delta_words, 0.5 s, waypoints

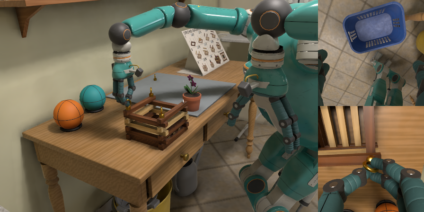R -134 365 931, -1 100 1, -55 1 -83, 0, tips 0 -4 145, 12 8 147, -12 5 146. L 203 295 538, 0 100 0, -62 0 79, 126, tips 0 75 145, 12 -74 147, -12 -74 147. Base. Camera 514, -2 39 92, 100 5 0

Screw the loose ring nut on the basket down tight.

R right 6 down 5 away 3 cw 64 tipleft 1 open 1t500506497i500494498m500497499 L up 1 tipaway 0 B500500500
